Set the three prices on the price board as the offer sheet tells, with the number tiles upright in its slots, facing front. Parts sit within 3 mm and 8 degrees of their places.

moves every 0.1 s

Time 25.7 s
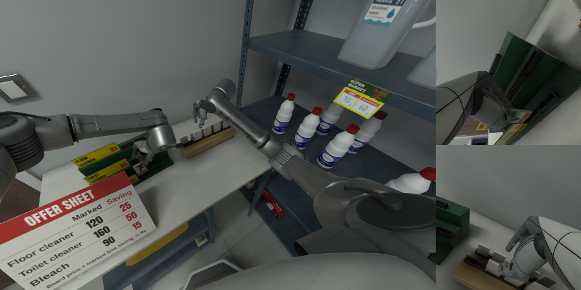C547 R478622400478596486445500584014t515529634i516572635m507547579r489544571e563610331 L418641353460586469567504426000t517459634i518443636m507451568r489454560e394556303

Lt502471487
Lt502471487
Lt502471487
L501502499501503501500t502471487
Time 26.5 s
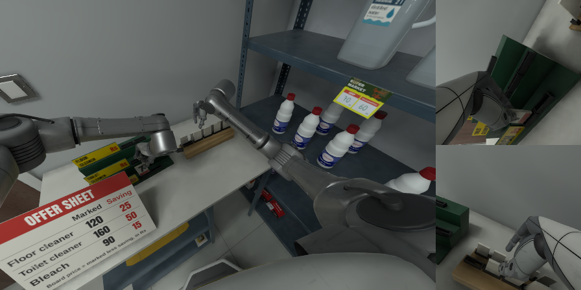C547 R478622400478597486446500584014t515529634i516572635m507547579r489544571e563610332 L419643353457586474562507422000t517459634i518443636m507451568r489454560e395557303

Lt502471487
Lt502471487
Lt502471487
Rt500502500 Lt502471487
R500504498t501505500i500497500 L501500499500499501500t502471487
R500512498t501506500i500496500 L501502498500496502500t502471487
R500520498t501505500i500496500 L501503498500496501500t502471487
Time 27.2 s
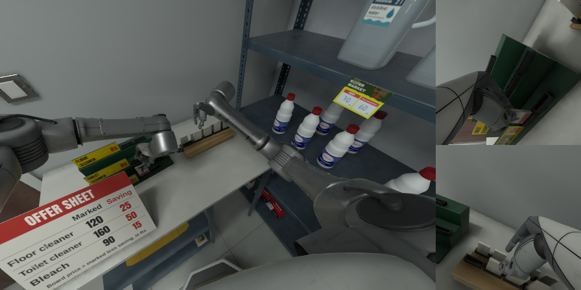C547 R478625400478597486446500584009t516533634i516570635m507547580r489544571e563611331 L419644353456586472564508423000t517459634i518443636m507451568r489454560e396558304

R501524498t501505500i501496500 L500505499t502471487
R501522498t501505500i501496500 L500507499t502471487
R500516499i501496500 L500509499t502471487
R500509499t501504500i500496500 L500506499t502471487
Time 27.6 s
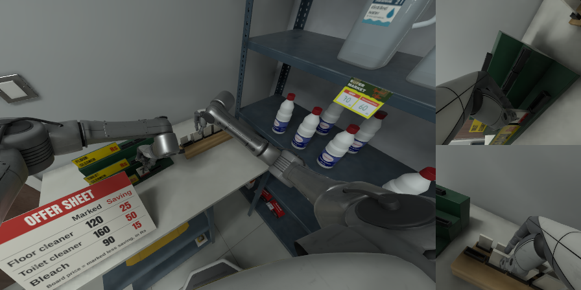C547 R478634400478597486446500584001t517539634i517566635m507547580r489544571e563615328 L419647353457586472565508424000t517459634i518443636m507451568r489454560e397560304

Rt501504500i500496500 L500502499t502471487
Rt501504500i500496500 Lt502471487
Rt501504500i500496500 Lt502471487
Rt500502499i500498499 Lt502471487
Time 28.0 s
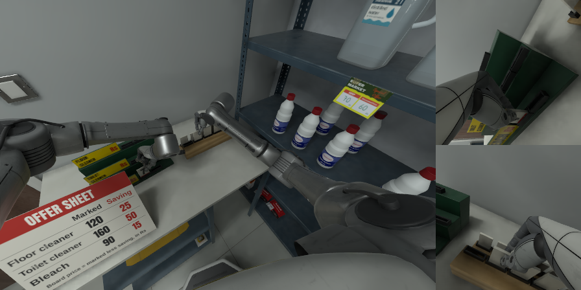C547 R478635400478597486446500584000t517542635i517562636m507547580r489544571e563615327 L419648353457586472565508424000t517459634i518443636m507451568r489454560e397561304

Rt501513495i502488495m500500499r500500498 Lt502471487
Rt502523490i504478490m500500496r500500497 Lt502471487
Rt503529486i505473487r500500497 Lt502471487
Rt503527487m500500497r500500497 Lt502471487
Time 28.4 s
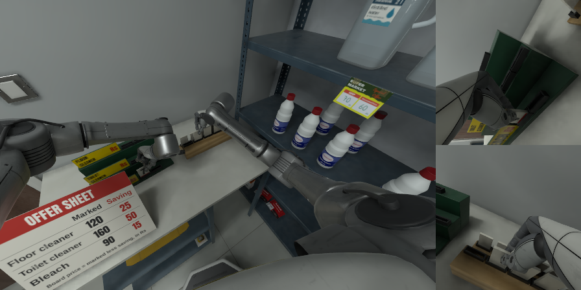C547 R478635400478597486446500584000t518545634i517561635m507547577r489544569e563615327 L419648353457586472565508424000t517459634i518443636m507451568r489454560e397561304

Rt503527487m500500497r500500497 Lt502471487
Rt503526488m500500497r500500497 Lt501474488i505527487
Rt503526488m500500497r500500497 Lt500488496i502512496
Rt503526488m500500497r500501497 L500500499t500501500i500500499
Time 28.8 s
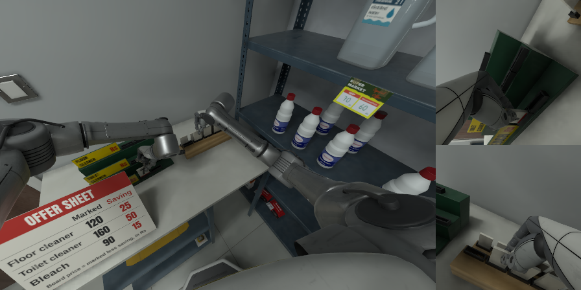C547 R478635400478597486446500584000t518545634i518561635m507547573r489544565e563615327 L419648353457586472565508424000t517459634i518442636m507451568r489454560e397561304

Rt503526487m500500497r500501497 Li500500499
Rt503526488m500500497r500501497 Lt500501500i500500499
R500497499t503526488m500500497r500501498 Li500499500
R500495499t503526488m500501498 L500498498t500501500i500499500
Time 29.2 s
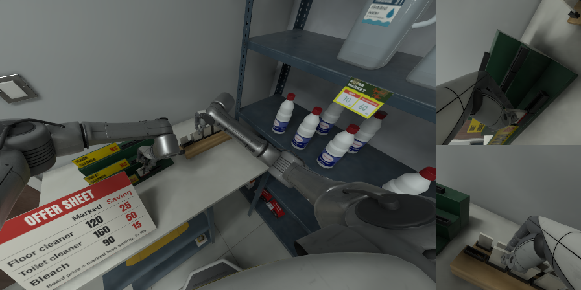C547 R478635400478597486446500584000t518545634i518561635m507547570r489545561e563615327 L419648353457586472565508424000t517461634i518441635m507451568r489454560e397561304

R500490499t503526488m500501498r500502499 L500497498t499505500i499494500m500501502r500501502
R500486498t503526488 L500494499t498510499i498489499m500499504r500501505
R498483494500499500500t503526488 L500487499t498511500i498487500m500500505r500501506
R496481489501496500500t503526488 L501479499t498511500i499488500m500503506r500501506
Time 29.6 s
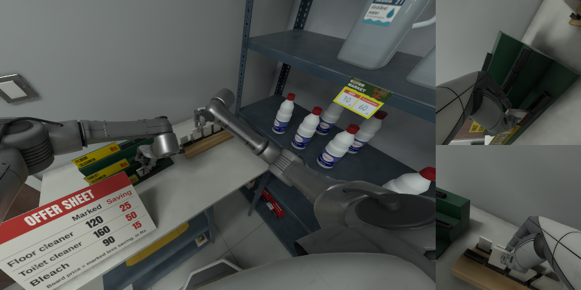C547 R477630399478597486445500584000t518545634i518561635m507548568r489547560e563614329 L419646353457586472565508424012t515469634i516431635m507451572r489455565e397559304

R493482482502487502500t503526488 L508472497500506501500t499506500m500502507r500501506
R491485477502478505500t503526488 L517468495499515501500r500501505
R490488476503473506500t503526488 L525467493498523502500m500499504r500501503
R489490477503470507500t503526488 L528469493498528502500
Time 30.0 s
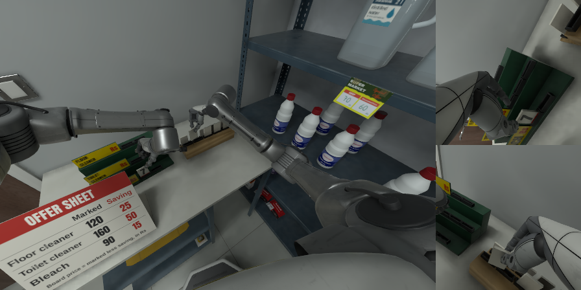C547 R474624390477596484425493565000t518545634i518561635m507548568r489547560e566612330 L426633352451585480548508413020t514475634i516424635m507453578r489456571e396548304

R489491478503469507500t503526488 L528472493498530502500e498476498
R489492479503470507500t503526488 L528476492498531502500t500499500
R488492480503470507500t503526488 L527479492498531502500
R488492480503470507500t503526488 L527480492498531502500
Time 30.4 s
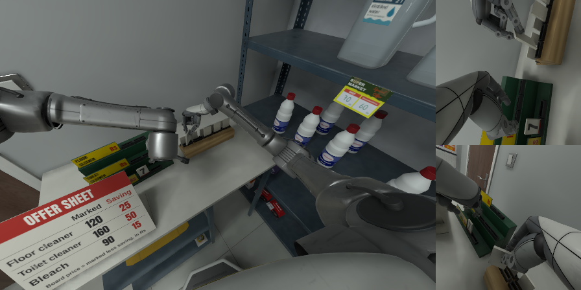C547 R469620382477595479405483526000t518545634i518561635m507548568r489547560e566607333 L437622350443582503504506400020t514475634i516424635m507453579r489457571e394536303

R489492479503470507500t503526488 L527482492498531502500
R489493479503470506500t503526488 L527483492498531502500
R488492478503469506500t503526488 L527483492498531502500
R487492476503469506500t503526488 L527483492498531501500
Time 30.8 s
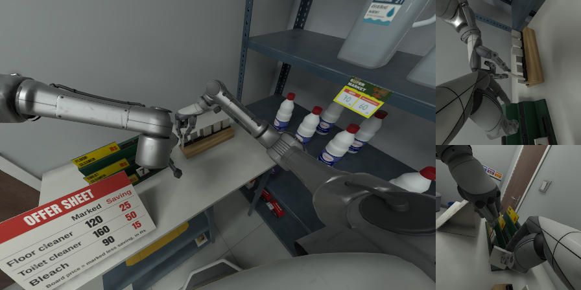C547 R464617373479594474405474482000t518545634i518561635m507548568r489547560e559602338 L449614348447580527459503409020t514474634i516424635m507453579r489457571e393526300

R487492474502472506500t503526488 L529483492498531501500
R488492473502477505500t503526488 L530481492498531501500
R491493475501485503500t503526488 L530479494498529501500
R494494477500493501500t503526488 L528479495498525501500
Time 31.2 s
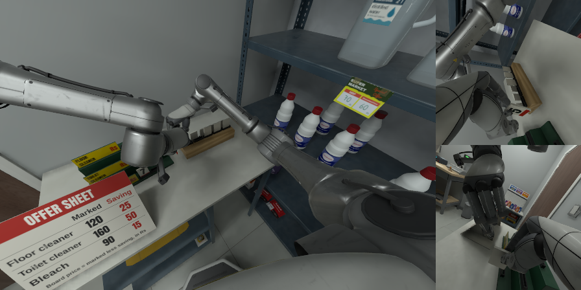C547 R460615362481594470419468451000t518545634i518561635m507548568r489547560e552600339 L463607346461580546423499436020t514474634i516424635m507453579r489457571e392517296

R497496485t503526488 L522485498499517500500
R499498493t503526488 L514493502499509500500
Rt503526488 L506498503499504499500
Rt503526488
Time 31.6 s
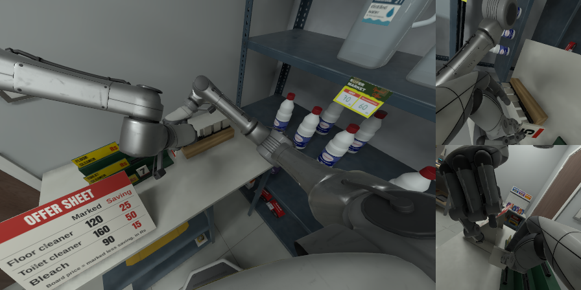C547 R458614359482594470420468450000t518545634i518561635m507548568r489547560e551601339 L470603347468580551413497451020t514474634i516424635m507453579r489457571e393512295

Rt503526488
Rt503526488
Rt503526488
Rt503526488 L497504501498498503500t500497500i500504500
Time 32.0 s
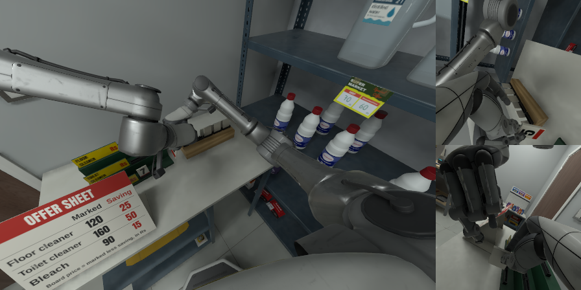C547 R458614359482594470420468450000t518545634i518561635m507548568r489547560e552601339 L470603347469580551413498451020t514474634i516424635m507453579r489457571e393512295

Rt503526488 L492511506496495508500t500496500
Rt504526488 L489518509494493510500i500504500
Rt504526488 L487521511494492511500t500497500i500505500
Rt504526488 L488520510495494508500t500497500
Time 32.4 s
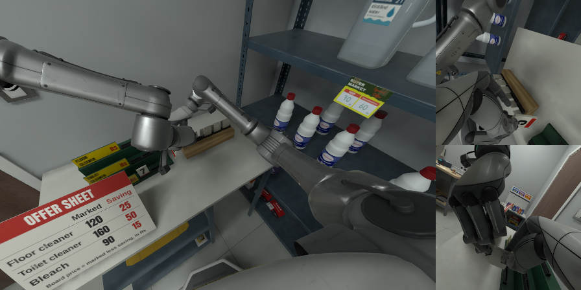C547 R458614359482594470420468450000t518545634i518561635m507548568r489547560e552601339 L464610350454579541419482444014t515471634i516428635m507453579r489457571e400512299

Rt504526488 L490515507t500497500i500505500
Rt504526488 L493509502500499501500t500497500i500505500
Rt504526488 Lt501497500i501505500
Rt504526488 Lt501497500i501505500
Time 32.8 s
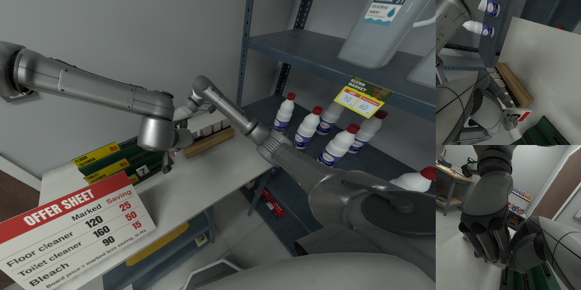C547 R459614358482594470420468450000t518545634i518561635m507548568r489547560e552601339 L461614352450578538421479442007t516467634i517434635m507453580r489457571e401514300

Rt504526488 Lt501497500i501505500
Rt504526488 Lt500497500i500505500
Rt504526488 Lt500497500i500505500
Rt504526488 L500499499t500497500i500505500
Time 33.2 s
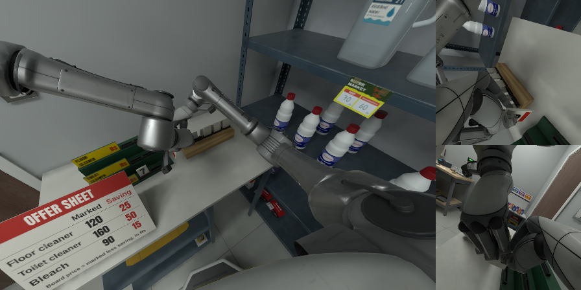C547 R458614359482594470420468450000t518545634i518561635m507548568r489547560e552601339 L461614352451578538421479442001t516464634i517439636m507453580r489457571e401514300

Rt504526488 Lt500496501i500501500
Rt504526488 Lt501496500i500500499
Rt504526488 Lt501496500
Rt504526488 Lt501496500
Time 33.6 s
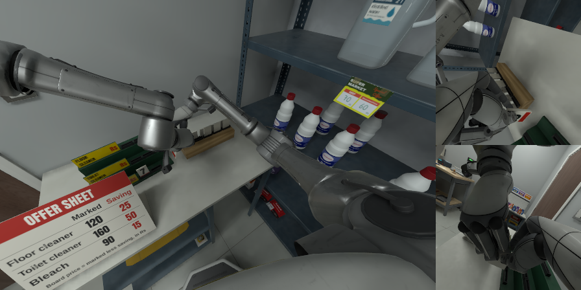C547 R458614359482594470420468450000t518545634i518561635m507548568r489547560e552601339 L461614352451578538421479442000t517460634i517439636m507453580r489457571e401514301

Rt504526488 Lt501492497i502511497r500500499
Rt504526488 Lt502482493i504522492m500500497r500500497
Rt504526488 Lt503472487i506531485
Rt504523489i504475488 Lt503472487m500500496r500500497
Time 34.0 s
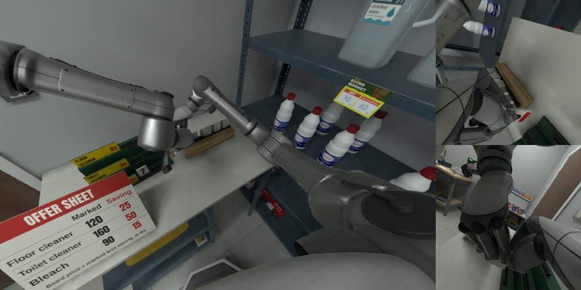C547 R458614358482594470420468450000t518545634i518561635m507548568r489547560e552601339 L461614352451578538421479442000t517458634i518442635m507453577r489457569e401514301

Rt501511496i501488496 Lt503472487m500500497r500500497
Rt500499500i501500500 L500498499t503472487m500500497r500500497
R500498499i501501500 Lt503472487m500500497r500500497
R500497499 Lt503472487m500500497r500499497
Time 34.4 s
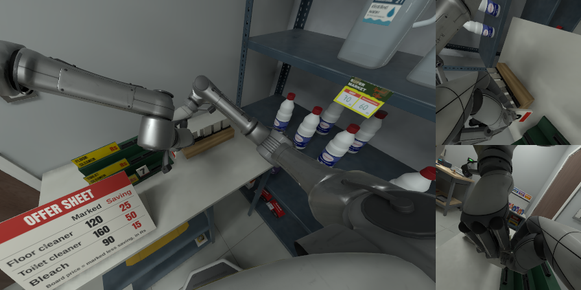C547 R458614359482594470420468450000t517543634i518563635m507548568r489547560e552601339 L461614353451578538421479442000t517458634i518442635m507453574r489457565e401514300

R501493501t500500499i500500499 L499502497500499500500t503472487m500500497r500499497
R503486503t500499500i500501500 L497508496501497499500t503472487m500500497r500499497
R507485510500503500500t499493500i499505500m500500502r500499502 L493514499502490499500t503472487m500500497r500499498
R512488519500506499500t498488501i498510500r500498505 L487517503503482499500t503472487m500499497
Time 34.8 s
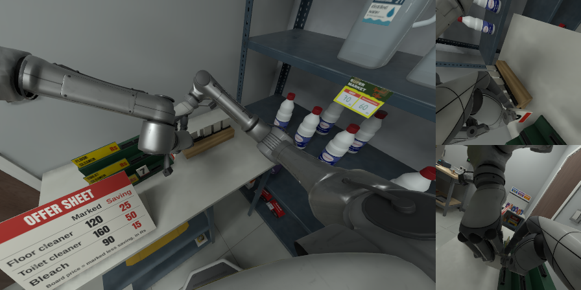C547 R460609361481594470419468451000t517542634i518565635m507548568r489547561e552598340 L460617352449578536425480437000t517458634i518442635m507452570r489455562e401518302

R519496530498515497500t498488500i498509500m500499507r500499506 L483515507505475498500t503472487r500499499
R526502539497524495500i499504500m500499505r500499506 L481513509506470497500t503472487r500498499
R530506541496530494500m500499505r500499505 L480511510506468497500t503472487
R530506538497533493500t500499500r500498504 L480509509506468498500t503472487
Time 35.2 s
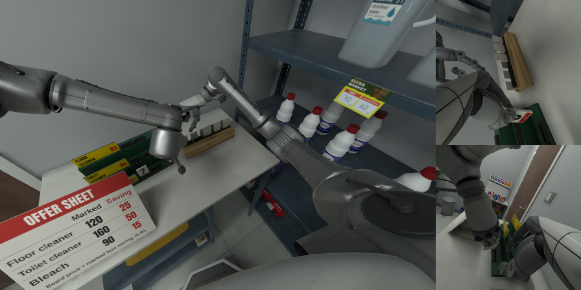C547 R470609377479594472406473480014t515530634i517573635m507547574r489545568e562597340 L451624355441579518457488411000t517458634i518442635m507451568r489453560e403527305

R528506535497534493500m500500502r500499503 L479508508506467498500t503472487
R527506534497534493500m499500502e521507493 L479508508506467498500t503472487
R526507533497533493500m499500502 L478508509507467498500t503472487
R525507533497534493500m500500502 L477509509506467498500t503472487
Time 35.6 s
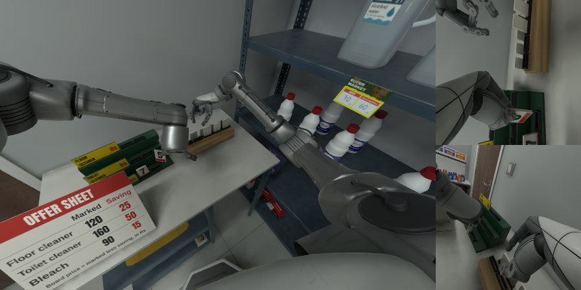C547 R481613392476595478406483529014t515530634i517572635m507547577r489544571e572600337 L442628359441581496503497400000t517458634i518442635m507451568r489453560e406535308

R527507534497534493500m500500502 L477510509506468497500t503472487
R528508534497533493500m500500502 L477512508506468497500t503472487
R530508534497531493500m500500502 L478515506506469498500t503472487
R531510533497529494500m500500502 L481519503506472498500t503472487
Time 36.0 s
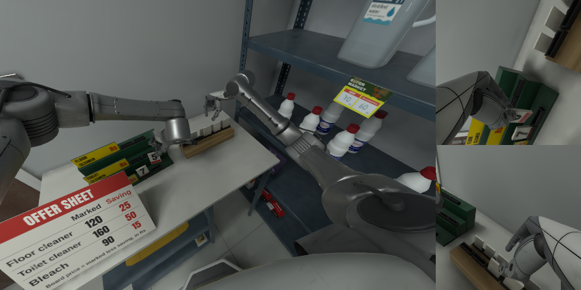C547 R494616408476596483429495571014t515530634i517573635m507547579r489544571e577600336 L433633362452584476549504413000t517458634i518442635m507451568r489453560e408545310

R526512525499521495500 L487520501504480499500t503472487
R518513514500512497500 L494519500502489499500t503472487
R509510505500505498500 L498512499501495500500t503472487
R503504500 L499504498t503472487
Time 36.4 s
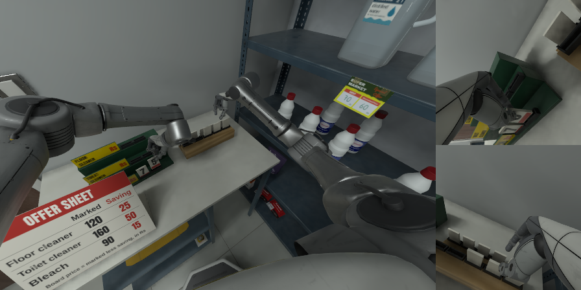C547 R503622416477596486446500584014t515530634i517572635m507546580r489544571e579601334 L430641362459586470566505425000t517458634i518442635m507451568r489453560e410553310

Lt503472487
L500499498501501500500t503472487
Lt503472487
L499499499t503472487
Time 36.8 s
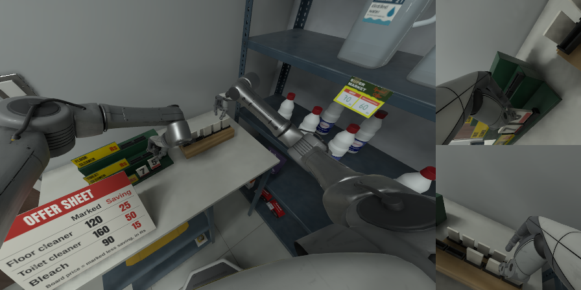C547 R503622416478597486446500584014t515530634i517572635m507546580r489544571e579601335 L430641362458586471566506425000t517458634i518442635m507451568r489453560e410553311

Lt503472487
L499499499t503472487
R498498498 L499499499t503472487
Lt503472487
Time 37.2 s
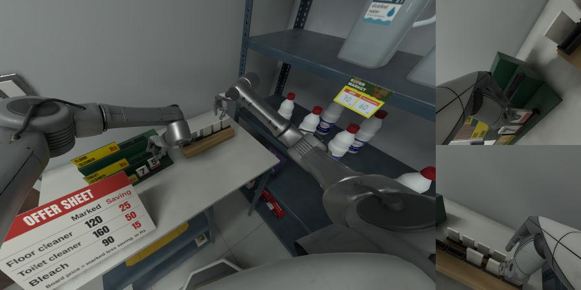C547 R503622416478597486446500584014t515530634i517572635m507546580r489544571e578601335 L430641362458586471566506425000t517458634i518442635m507451568r489453560e410553311

Lt503473487
Lt503473487
Lt503473487
L499499498t503473488
L497500497501500500500t503473488
L496501496502500500500t503473488
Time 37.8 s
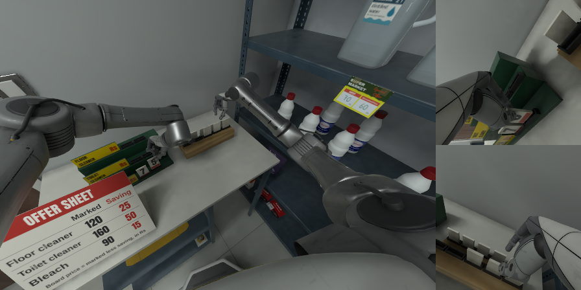C547 R503622416478597486446500584014t515530634i517572635m507546580r489544571e578601335 L430642362458586471566507425000t517458634i518442635m507451568r489453560e410553310

L497501497t503472488
L499501498t503472488
Lt503472487
Lt503472487
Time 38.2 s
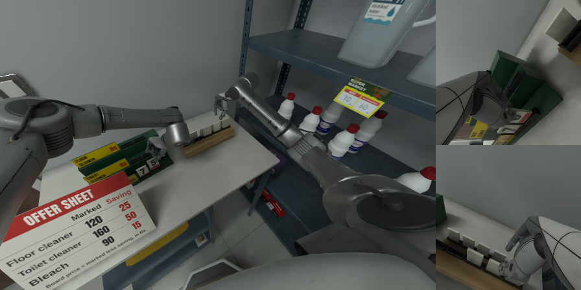C547 R503622416478597486446500584014t515530634i517572635m507546580r489544571e579601335 L429642361458586472566508425000t517458634i518442635m507451568r489453560e410553310

Lt503472487
Lt503473487
R500501498t500501500i499499500 L499500499t503473487
R500508498500501500500t501504500i500496500 L499501499500501499500t503473488
R500516498i500496500 L499502499t503473488
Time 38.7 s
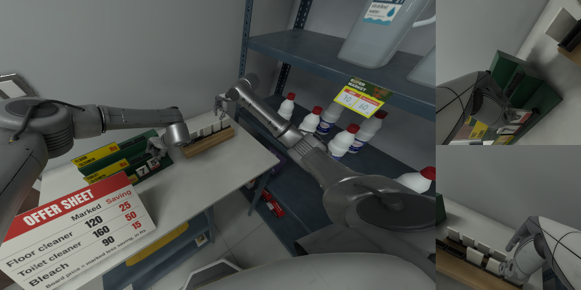C547 R503623416478597486446500584012t515531634i516572635m507546580r489544571e578602334 L429643362458587472565507425000t517458634i518442635m507451568r489453560e409553310

R500521498i500495500 L499503499t503473488e499508499
R500523498t500503500i500496500 L499506498501500500500t503473488
R500519498i500496500 L499509498t503473488
R499512499t500503500i500495500 L500508498t503473488
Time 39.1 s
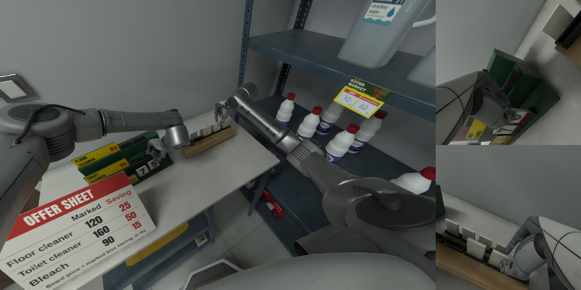C547 R503633416478596486446500584005t516535634i517566635m507547580r489544571e578606332 L429646362459587473565507425000t517458634i518442635m507451568r489453560e409556310

Rt500503500i500495500 L500504499t503473488
R499501498i501495500 Lt503473488
Rt501503501i501495500 Lt503473488
Ri501495500 Lt503473488
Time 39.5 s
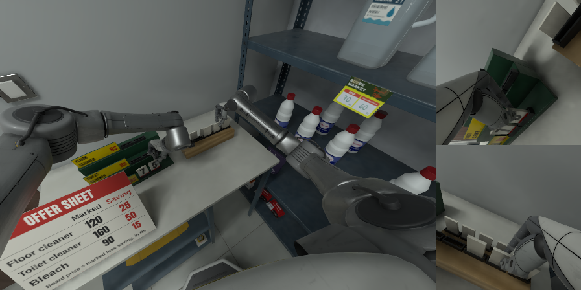C547 R503635416478596486446500584000t516538634i518560636m507547580r489544571e578606331 L429647362459587473565508425000t517458634i518442635m507451568r489453560e409557310

Rt500504500i500495500 Lt503473488
Rt500503499 Lt503473488
Rt501513496i502487495m500500498r500500499 Lt503473488
Rt502523491i504477489m500500496r500500497 Lt503473488
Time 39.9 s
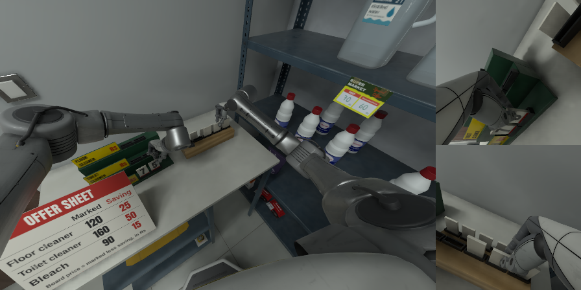C547 R503635416478596486446500584000t517539634i518557636m507547580r489544571e578606331 L429647362459587473565508425000t517458634i518442635m507451568r489453560e409557310

Rt503530486i506472484 Lt503473488
Rt503529487i505473485m500500497r500500497 Lt503473488
Rt503529487i505471485m500500497r500500497 Lt502482493i504520491
Rt503528487m500500497r500500497 L499500498t501496499i501505499
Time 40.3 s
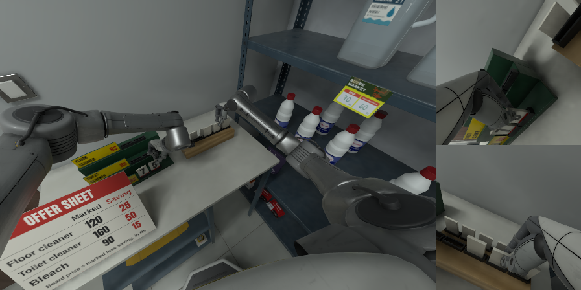C547 R503635416478596486446500584000t517541634i518557635m507547575r489544567e578607331 L429647362459587473565508425000t517458634i518442635m507451568r489453560e409557310

Rt503528487m500500497r500500497 L499501498t500501500i500499500
Rt503528488m500500497r500501497
R500498499t503528488m500500497r500501497 L499500499i500499499
R500496499t503528488m500500497r500501497 Lt500500499
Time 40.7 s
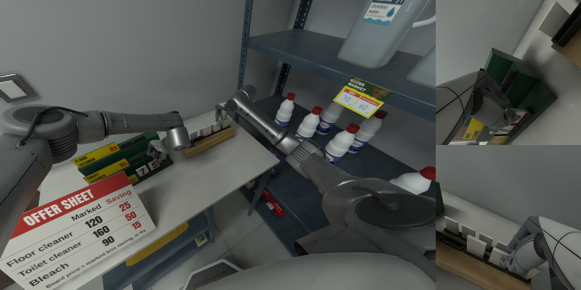C547 R503635416478596486446500584000t517541634i518557636m507547571r489545563e578606331 L429647362459587473565508425000t517460634i518440636m507451568r489453560e409557310

R499492498t503529487m500501497 L500498499t500503500i500497500
R499488498t503529487r500501498 L500496498t499508500i499492500m500502503r500502504
R500482497501499500500t503529487m500501498 L500491498t498511500i498488500m500503505r500503507
R500475496501495500500t503529487m500501499r499502499 L500483498t498511500i499488500m500501508r500503507
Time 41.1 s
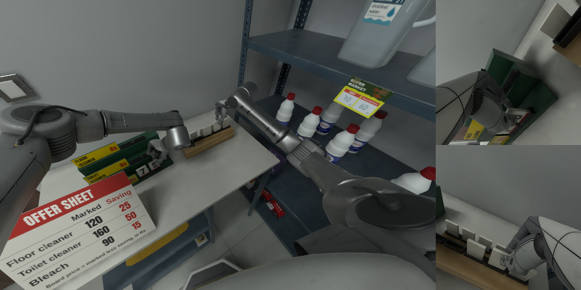C547 R503630415478597486446499584000t517541634i518557636m507548568r489546560e579605332 L429646361459587473565508425007t516467634i517433635m507453571r489455564e409556310

R498468491501490502500t503529487 L502475497500503500500t499508500i500491500m500500505r500501506
R495463480502482504500t503529487 L509469494499511501500i500495500m500500503r500500504
R491465469503475505500t503529487 L517467491499519502500m500500502r500500503
R485474463503471506500t503529488 L521468489499526503500m499499504
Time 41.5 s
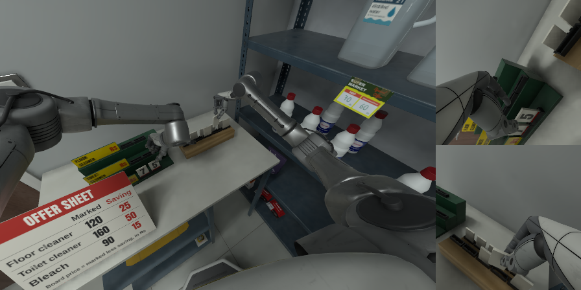C547 R501616408477596484427494568000t517541634i518557636m507549568r488547560e583600334 L433634360453586479552508415019t514474634i516424635m507454576r489456570e407545309

R476487461503469507500t503529488 L522472489498530503500m499500502
R470497463503468507500t503528487 L520476489498530503500m500500502
R467503465503468507500t503528487 L520478488498530502500m500500502e489477492
R466506467503468507500t503528487 L520480488498531502500e489478491
